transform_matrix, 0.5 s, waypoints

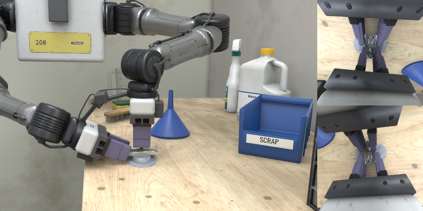R 564 219 26, -9 91 -39, 99 10 0, 27. L 560 262 48, 0 0 -100, -100 4 0, 19. Camera 1316 222 277, -98 10 -19, 10 99 2
right matrix: -0.040 0.995 -0.093 0.564 0.391 0.101 0.915 0.219 0.919 0.001 -0.393 0.026; gripper: 0.027
left matrix: -0.042 -0.999 -0.002 0.560 -0.999 0.042 0.000 0.262 0.000 0.002 -1.000 0.048; gripper: 0.019

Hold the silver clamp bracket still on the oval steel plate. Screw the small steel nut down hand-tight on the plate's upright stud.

right matrix: -0.040 0.995 -0.091 0.564 0.391 0.100 0.915 0.219 0.920 0.001 -0.393 0.026; gripper: 0.022
left matrix: 0.890 -0.455 0.001 0.560 -0.455 -0.890 -0.001 0.262 0.001 0.001 -1.000 0.048
